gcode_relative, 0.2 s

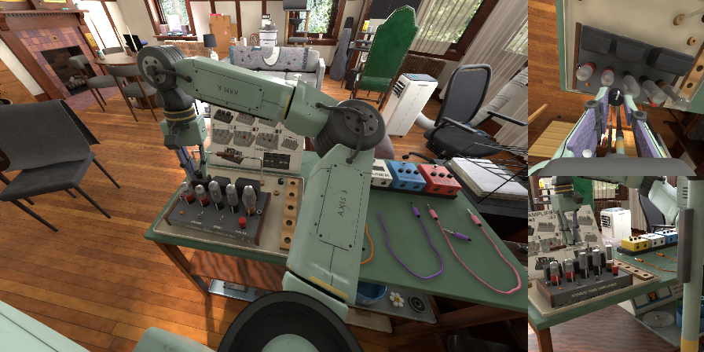R 518 316 211, -8 -4 -100, 33 -94 1, 22. Base. Camera 234 26 537, 69 23 -69, 32 -95 0

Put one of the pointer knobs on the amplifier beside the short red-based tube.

G91 G1 X-33.9 Y2.0 Z-30.7 A0.3 B0.2 C1.9 S9.1
